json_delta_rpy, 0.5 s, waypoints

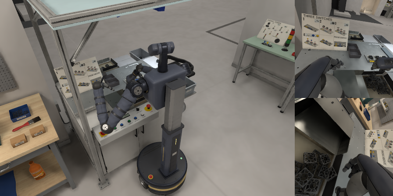R 525 30 190, 28 -15 -95, 20 97 -10, 27, tips 15 18 124, 15 76 126, 7 43 74, -10 40 66, -21 39 60. L 382 307 361, 9 -70 -71, -97 -21 9, 96, tips 15 12 123, 21 -106 124, 4 -106 125, -13 -107 122, -28 -104 102. Base. Camera -937 742 1350, 66 -41 -64, -54 -84 -2

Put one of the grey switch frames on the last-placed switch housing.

{"right": {"position": {"x": -71.5, "y": 22.3, "z": -10.2}, "rotation": {"roll": -8.5, "pitch": -1.2, "yaw": 32.4}, "grip": 0.27, "thumb": {"thumb_x": 0.1, "thumb_y": 0.0, "thumb_z": 0.0}, "index": {"index_x": -0.4, "index_y": 0.4, "index_z": 0.0}, "middle": {"middle_x": 0.0, "middle_y": 0.3, "middle_z": -0.6}, "ring": {"ring_x": -0.1, "ring_y": 0.0, "ring_z": -0.3}, "little": {"little_x": 0.3, "little_y": -0.1, "little_z": 0.0}}, "left": {"thumb": {"thumb_x": 0.0, "thumb_y": -0.1, "thumb_z": 0.0}}, "base": {"forward": 0.1, "left": 0.0, "turn_left": 0.0}}
